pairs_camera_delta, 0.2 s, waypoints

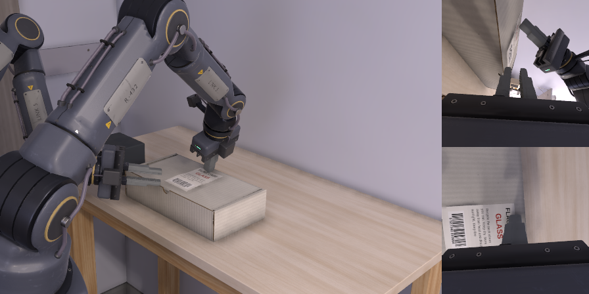R -27 45 1353, -16 66 74, 69 -46 56, 0. L -144 66 1270, 98 12 16, 15 -96 -23, 14. Base. Camera 598, 2 -94 -35

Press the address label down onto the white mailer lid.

R: position x=+0 y=+3 z=+0 rotation rx=-0.2 ry=+0.0 rz=-0.1 | L: position x=-18 y=+12 z=+4 rotation rx=-0.8 ry=-0.3 rz=+0.8 | base forward=+0 left=+0 turn_left=+0.0
